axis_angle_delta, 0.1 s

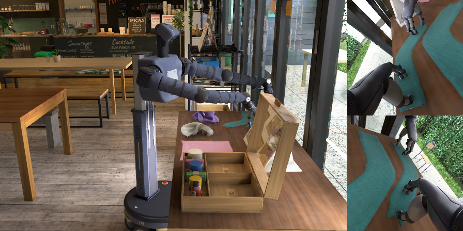R 584 236 16, 0 0 -100, 49 87 0, 52, tips 14 14 124, 24 80 125, 6 80 125, -10 40 66, -21 39 60. L 603 518 16, 0 0 -100, -56 83 0, 52, tips 15 -13 124, 24 -80 125, 7 -80 125, -10 -40 66, -22 -39 60. Base. Camera 1181 -1864 743, -47 83 -30, 87 49 -2

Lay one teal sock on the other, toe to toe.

right position: 0.0 0.0 -0.1; rotation: -0.73 0.65 -0.20 0.1; gripper: 5.1; thumb: 0.1 0.2 0.0; index: 0.0 -0.2 0.0; middle: 0.0 -0.2 0.0; ring: 0.0 0.0 -0.1; little: 0.0 0.0 0.0
left position: 0.0 0.1 -0.2; rotation: 0.54 0.83 -0.15 0.2; gripper: 5.1; thumb: 0.0 -0.2 0.1; index: 0.0 0.2 0.1; middle: 0.0 0.2 0.1; ring: 0.0 0.0 0.0; little: 0.0 0.0 -0.1
base: 0.0 0.0 0.0
